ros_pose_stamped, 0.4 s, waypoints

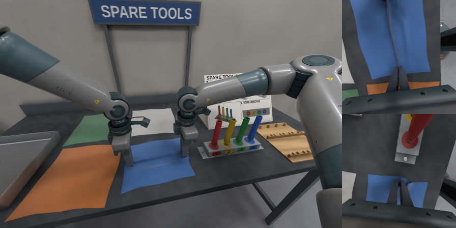R 507 -149 14, 0 0 -100, -100 -1 0, 9. L 503 77 14, 0 0 -100, -100 -1 0, 4. Base. Head -11 32. Camera 142 -19 451, 83 -17 -53, -20 -98 0
right_pose: {position: {x: 0.5067, y: -0.1494, z: 0.0137}, orientation: {x: -0.711, y: 0.703, z: -0.001, w: 0.000}}
right_gripper: {position: 0.0086}
left_pose: {position: {x: 0.5026, y: 0.0767, z: 0.0137}, orientation: {x: 0.712, y: -0.702, z: 0.000, w: 0.003}}
left_gripper: {position: 0.0035}
base: {forward: 0.0000, left: 0.0000, turn_left: 0.000}
head: {pan: -0.201, tilt: 0.550}

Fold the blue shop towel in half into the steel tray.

right_pose: {position: {x: 0.5059, y: -0.1496, z: 0.0127}, orientation: {x: -0.711, y: 0.704, z: 0.001, w: -0.002}}
right_gripper: {position: 0.0072}
left_pose: {position: {x: 0.5019, y: 0.0776, z: 0.0140}, orientation: {x: 0.713, y: -0.701, z: -0.002, w: 0.003}}
left_gripper: {position: 0.0006}
base: {forward: 0.0001, left: 0.0000, turn_left: 0.000}
